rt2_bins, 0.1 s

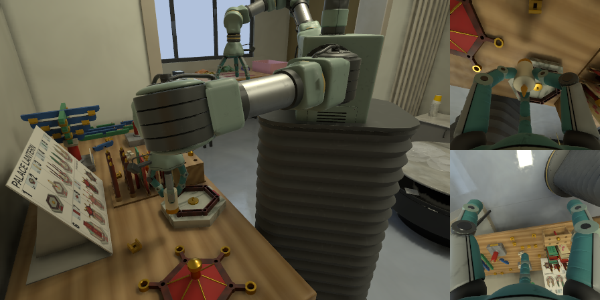R 369 -382 346, 0 0 -100, 0 100 0, 142, tips 0 -82 147, 71 41 147, -71 41 147. L 424 265 133, 0 1 -100, 100 -3 0, 28, tips 0 22 145, 20 -12 146, -19 -11 145. Base. Camera 140 809 532, 21 -89 -41, -98 -22 -2

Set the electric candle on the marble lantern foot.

0 128 128 128 128 128 128 0 128 128 128 128 128 128 128 128 128 125 111 128 128 128 135 231 128 128 128 128 128 128 128 128 128 128 128 128
